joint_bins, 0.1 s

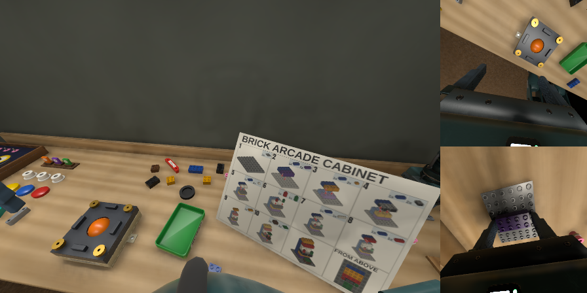R joints 94 83 -119 52 -73 71 -107, 334 -707 875, 0 1 -100, -96 28 0, 72. L joints 154 88 -129 119 105 -109 33, 321 399 1102, 1 -1 -100, 0 -100 1, 110. Torso joints 406. Base. Camera 116 -12 1349, 80 -11 -59, -14 -99 0

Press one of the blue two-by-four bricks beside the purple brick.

128 128 128 128 128 128 128 179 128 128 128 128 128 128 128 255 128 128 128 128
